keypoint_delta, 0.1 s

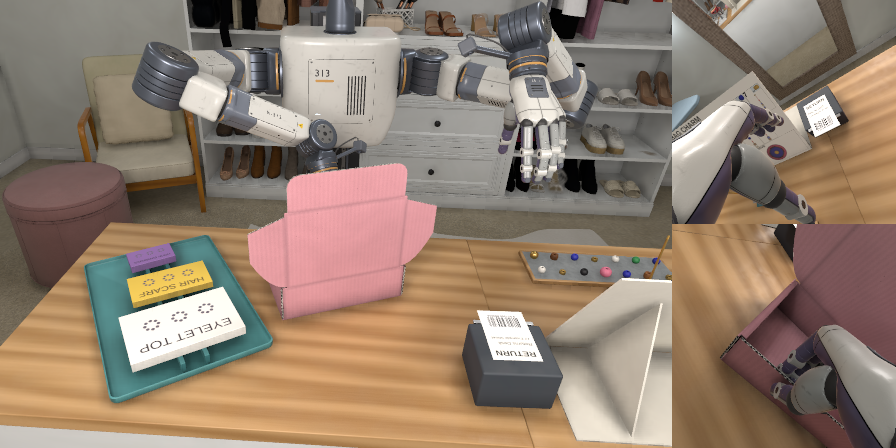R 27 573 901, 0 100 0, 47 0 -88, 0, tips 16 40 124, 21 52 126, 4 50 125, -12 49 121, -27 48 109. L 314 325 767, 0 100 0, -8 0 100, 96, tips 15 12 123, 21 -106 124, 4 -106 125, -13 -107 122, -28 -104 102. Base. Camera 629, 1 51 86, 100 -2 0

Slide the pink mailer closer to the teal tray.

R493500483497500498504500502t504533482i498477489m501493496r500498499l499500500 L500501500500499500500499500
